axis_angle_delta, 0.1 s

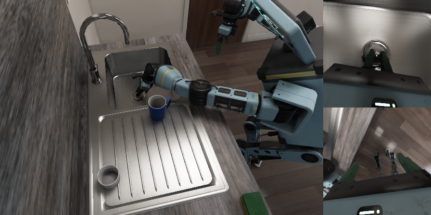R 430 46 1072, 0 0 -100, 0 -100 0, 110. L 785 316 766, 40 28 -87, 57 -82 0, 19. Camera 198 963 1714, 34 -52 -78, -84 -54 0

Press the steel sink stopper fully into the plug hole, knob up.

right position: 0.0 0.0 0.0
left position: 0.0 0.0 -1.8; rotation: -0.59 0.07 -0.81 0.1; gripper: 0.0
